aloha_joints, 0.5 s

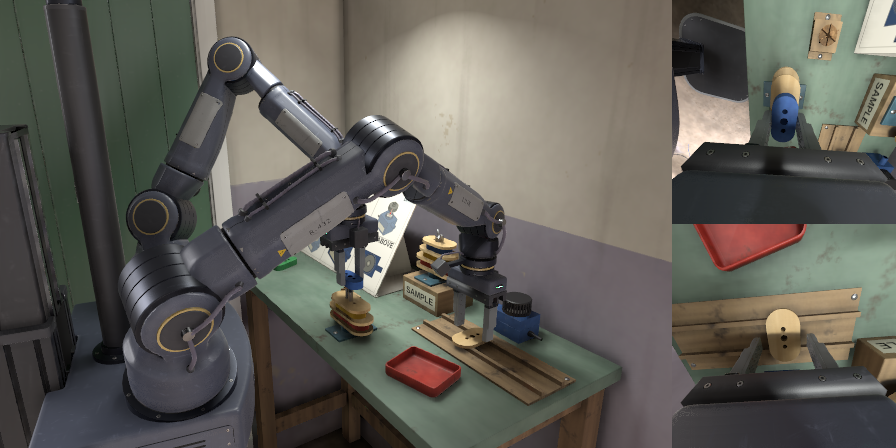R joints -12 64 0 60 -22 61 13, 612 -82 42, 0 0 -100, -19 98 0, 64. L joints -21 34 4 107 -27 51 -35, 411 66 124, 0 0 -100, 98 18 0, 33. Torso joints 486. Base. Camera 68 -819 528, 32 90 -29, 94 -34 -2
[-0.370, 0.587, 0.078, 1.876, -0.474, 0.894, -0.610, 0.30, -0.209, 1.124, -0.003, 1.054, -0.391, 1.066, 0.224, 0.59, 0.486, 0.000, 0.000, 0.000]

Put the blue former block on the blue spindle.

[-0.365, 0.612, 0.067, 1.890, -0.490, 0.852, -0.600, 0.01, -0.209, 1.124, -0.003, 1.054, -0.390, 1.066, 0.223, 0.59, 0.486, 0.000, 0.000, 0.000]
